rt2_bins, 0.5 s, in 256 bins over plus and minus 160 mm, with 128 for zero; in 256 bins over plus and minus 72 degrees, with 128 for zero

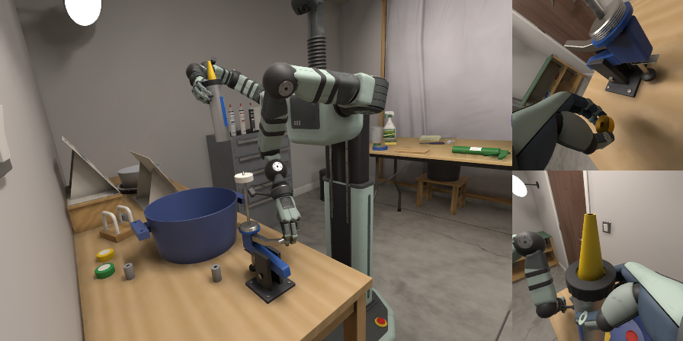R 402 -152 482, -39 66 -64, 87 50 -1, 46, tips 12 9 104, 19 67 106, 3 68 106, -11 64 102. L 388 171 63, -1 1 -100, -35 -94 0, 18, tips 12 -24 104, 20 -56 106, 4 -53 105, -8 -36 47. Base. Camera 801 684 433, -53 -82 -24, -82 56 -10

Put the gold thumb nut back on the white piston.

0 128 128 128 128 128 128 156 128 128 128 128 128 128 128 128 128 128 128 128 128 128 202 128 128 140 245 128 128 128 128 128 128 128 128 128 128 128 128 128 128 128
